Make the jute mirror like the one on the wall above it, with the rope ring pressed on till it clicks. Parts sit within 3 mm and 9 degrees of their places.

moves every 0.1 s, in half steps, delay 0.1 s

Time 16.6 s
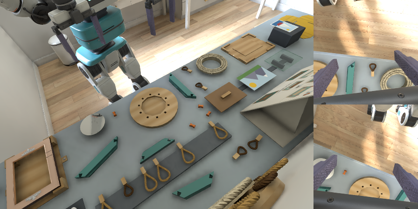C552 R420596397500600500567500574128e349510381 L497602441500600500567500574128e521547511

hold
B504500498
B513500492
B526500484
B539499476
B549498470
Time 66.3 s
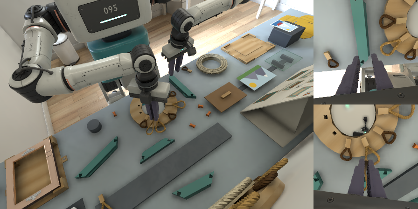C552 R479636339498600493591499457007e407571327 L511637403486598516420499440027e577567446

R439514564501568503500 L582512553
R441534556501562503500 L566532549503498499500
R457546540502548501500 L542542537503498499500
R477544520502526501500 L519538519
R492532506 L506528508
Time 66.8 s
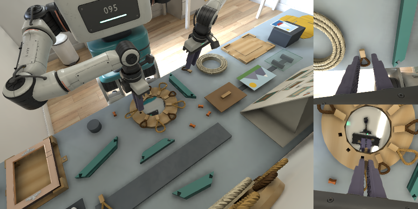C552 R465643353495600496555499416007e400578326 L528643415485597518422499437027e574566469

R497516501
hold
hold
hold
R499506497 L497510503
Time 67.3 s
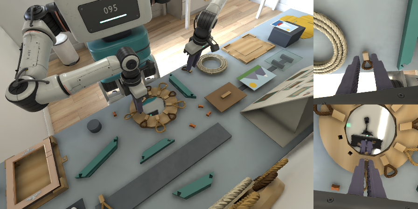C552 R465647354494600496553500415007e400579326 L528646416485597518422500437027e574566469

R497514497 L494520506501498498500
R496516499 L494524504
R498512499 L497524503
R501510498 L499516504
R501512498 L497508501
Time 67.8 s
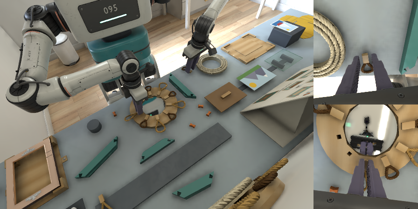C552 R464650353494600497554500416007e399581327 L527651417486597518423500437027e574567468

L498504499
hold
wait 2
R500500500500500500514 L500500500500500500481
hold
hold
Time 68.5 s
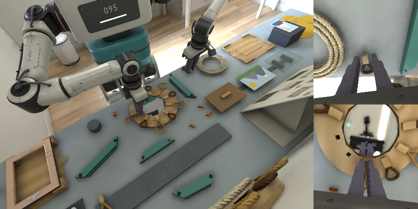C552 R464651353494600497553500415007e399581327 L527652417486597518423500437027e574568467

hold
hold
hold
R500484500500500500506 L503484497
R501458498 L507460492
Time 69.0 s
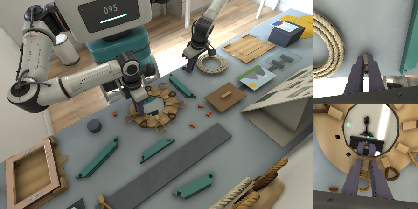C552 R464650353494600497553500415027e399581327 L527651417486597518423500437009e574567468

R495440477500488500500 L494440479500494500500
R484436446500468500500 L472430459501486503497
R474452415500454500500 L446442442503478503500
R465480396500446500500 L424472432505470504500e512504388
R462498386499442502500 L410492428504466506500e501508376
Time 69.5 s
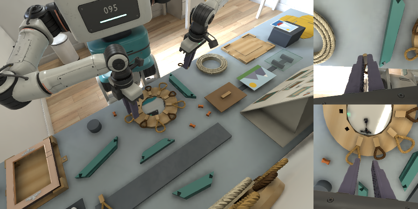C552 R459636336496600495577500437027e388572324 L517636405481597517434500425008e577567452

R460502385499440502500 L405498426504466508500e493512382
R462500386500438500500 L405500426504466508500e485510387
R462498386498438499500 L405500426502466507500
R462500386498438499500 L405500426502464507500
R462500388498438499500 L405500426502464507500
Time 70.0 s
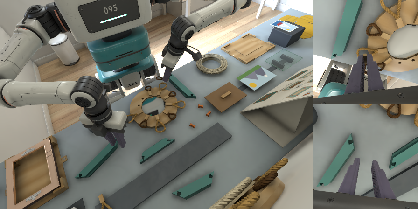C552 R448637304499600494599500490027e375569325 L491636384471595513462501407008e571570420

R462500388498440499500 L407502425499466508500
R462500388497440501500 L407502425499466508500
R466508394497442501500 L415514434500468506500
R470524406498448499500 L425534447498476506500
R480538432498462499500 L443544468497484503500
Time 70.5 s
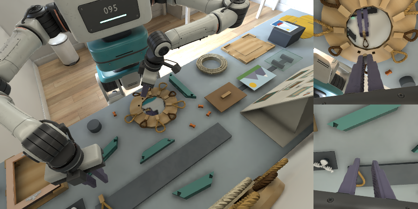C552 R438639274503600495590499543027e377569325 L466640366464593504490501400008e557575398

R493542464497480501500 L467542485e477518480
R502532488 L485528495
L494512498499500502500
hold
R500500500
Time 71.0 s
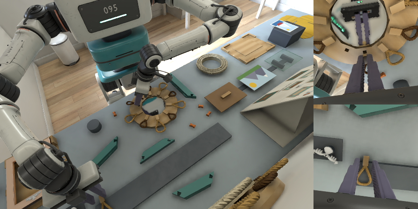C552 R437645270503600494586500551027e380572325 L461646364463593503493500400008e554578395

R500500500
R500506500500496500500 L502504501
R500516500500492500500 L501510503500498500500
R503524499500494500500 L501514503
R503526499 L500514500
R500522500 L501512498
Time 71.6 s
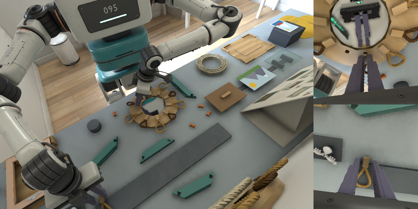C552 R437649269504600494584500554027e381574325 L461648364463593502494500400008e554580396

R500514500 L500510500
R501506498 L500508500498500499500
L500504500
hold
hold
